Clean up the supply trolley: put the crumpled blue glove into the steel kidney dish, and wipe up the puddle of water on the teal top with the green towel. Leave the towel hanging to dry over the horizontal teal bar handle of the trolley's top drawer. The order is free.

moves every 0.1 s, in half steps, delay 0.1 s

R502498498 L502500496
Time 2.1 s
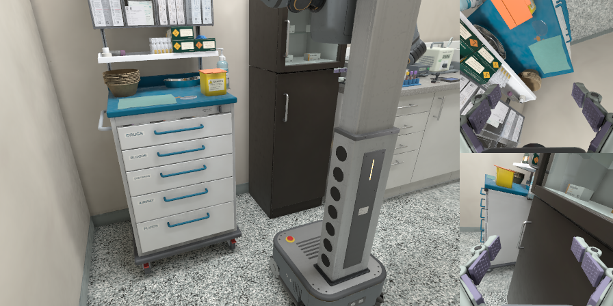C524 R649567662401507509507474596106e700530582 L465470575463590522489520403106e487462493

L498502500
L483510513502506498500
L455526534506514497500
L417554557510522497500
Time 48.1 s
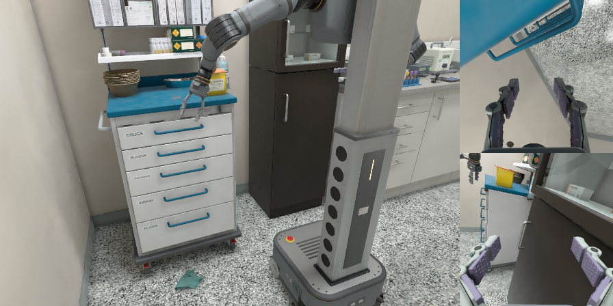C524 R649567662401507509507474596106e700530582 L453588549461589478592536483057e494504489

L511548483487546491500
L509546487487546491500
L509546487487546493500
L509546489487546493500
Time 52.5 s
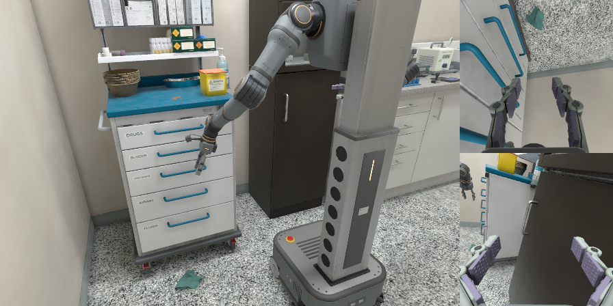C524 R649591662401507509507474596106e699553583 L459649541463593493518500402051e515551487

hold
E493501
E476504
E451509
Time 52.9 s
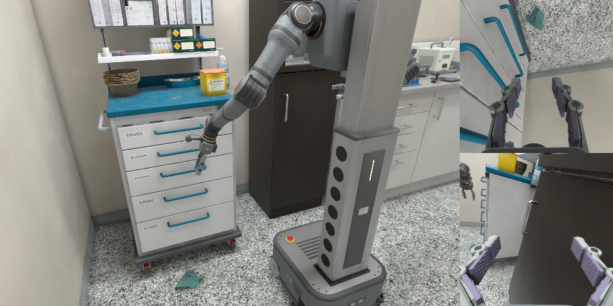C524 R649591662401507509507473596106e699553583 L459649541463593493517500402051e515551487

E422514
E394520
E369524
E350527
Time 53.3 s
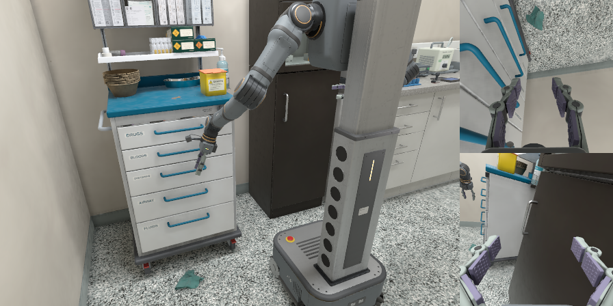C524 R649591662401507509507473596106e699553583 L459649541463593493517500402051e515551487

E337530
E330531
E330531
E336530
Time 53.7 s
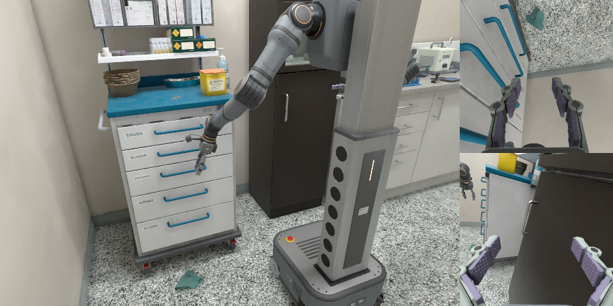C524 R649591662401507509507473596106e699553583 L459649541463593493517500402051e515551487

E349528
E367524
E392520
E420514
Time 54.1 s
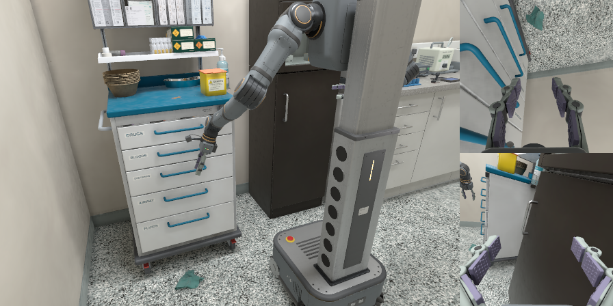C524 R649591662401507509507473596106e699553583 L459649541463593493517500402051e515551487

E451509
hold
hold
hold
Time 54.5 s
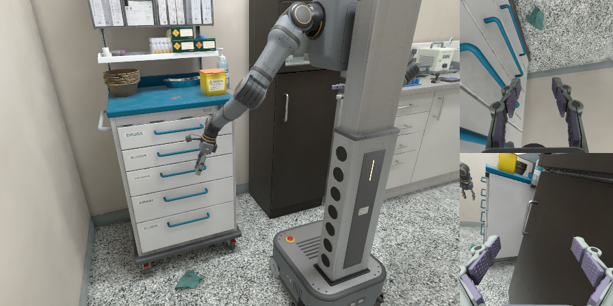C524 R649591662401507509507473596106e699553583 L459649541463593493517500402051e515551487

hold
hold
hold
R491490486
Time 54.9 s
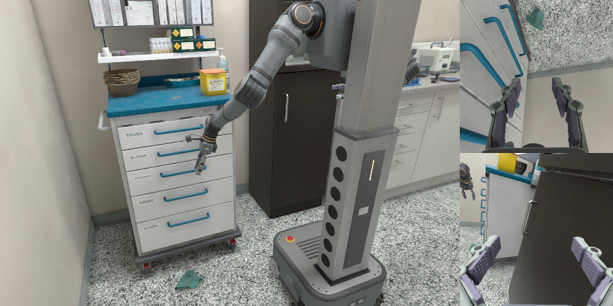C524 R649591662401507509507473596106e699553583 L459649541463593493517500402051e515551487

R482482471
R468470455
R456466439
R442470428
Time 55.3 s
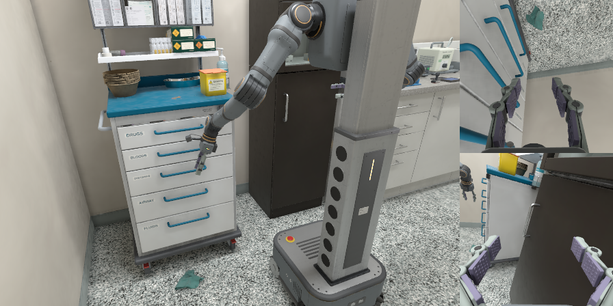C524 R645589658401507509507474596106e702553579 L459649541463593493517500402051e515551487

R432476422
R425482421
R425484421
R434486430
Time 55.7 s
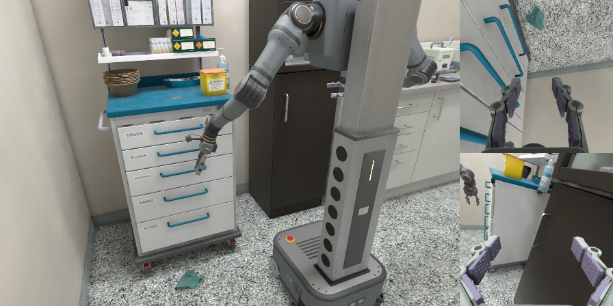C524 R635585646401507510507474596106e709550569 L459649541463593493517500402051e515551487

R447490443
R468492464
R484496481
hold
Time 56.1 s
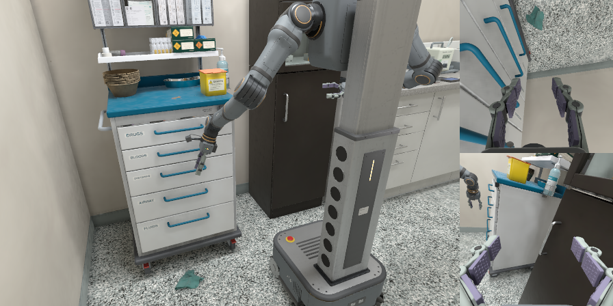C524 R626584638401507510507474596106e710550562 L459649541463593493517500402051e515551487

hold
hold
hold
hold
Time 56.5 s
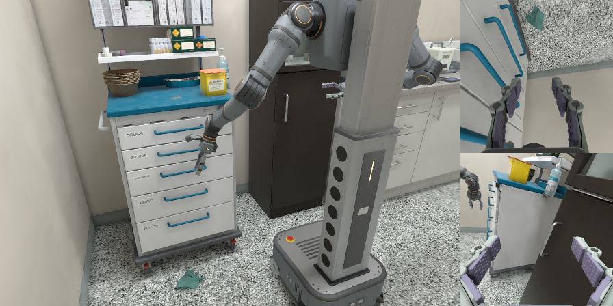C524 R626584637401507509507474596106e710550562 L459649541463593493517500402051e515551487

hold
R501498497
hold
hold
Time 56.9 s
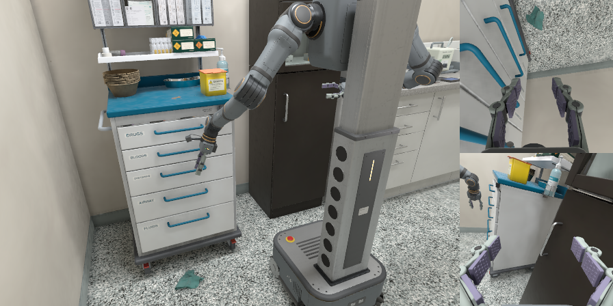C524 R626584637401507509507474596106e710550562 L459649541463593493517500402051e515551487

hold
E506500
E523499
E550498
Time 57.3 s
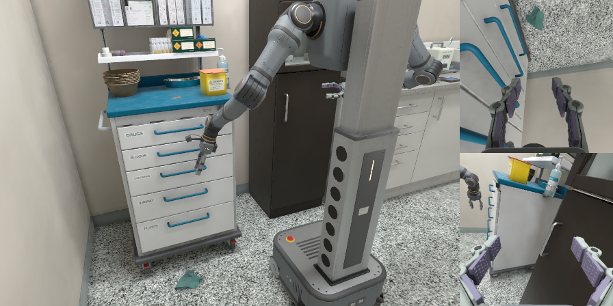C524 R626584637401507509507474596106e710550562 L459649541463593493517500402051e515551487

E580497
E609497
E634496
E652496
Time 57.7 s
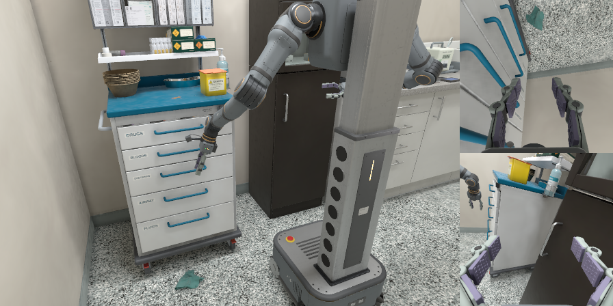C524 R626584637401507509507474596106e710550562 L459649541463593493517500402051e515551487

E663495
E666495
E661495
E648496
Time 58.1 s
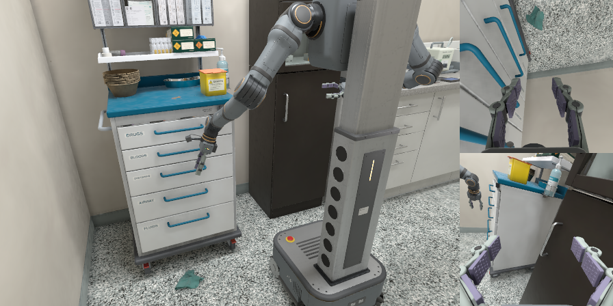C524 R626584637401507509507474596106e710550562 L459649541463593493517500402051e515551487

E628496
E603497
E572498
hold
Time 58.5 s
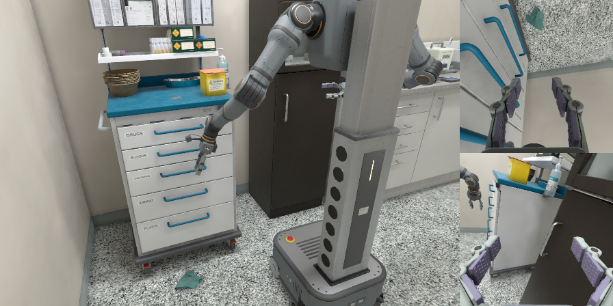C524 R626584637401507509507474596106e710550562 L459649541463593493517500402051e515551487

hold
hold
hold
hold
